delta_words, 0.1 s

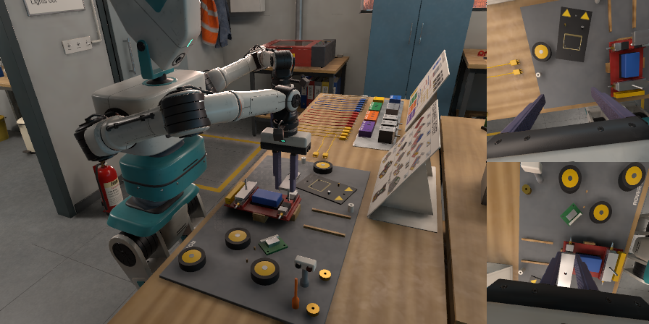R 94 520 848, 1 100 0, -90 1 44, 32. L 113 482 1148, 0 100 0, -44 0 -90, 116. Base. Camera 658, -2 46 89, 100 5 0

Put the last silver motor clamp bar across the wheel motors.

R down 9 away 2 tipaway 0 close 32 L right 0 B500500500
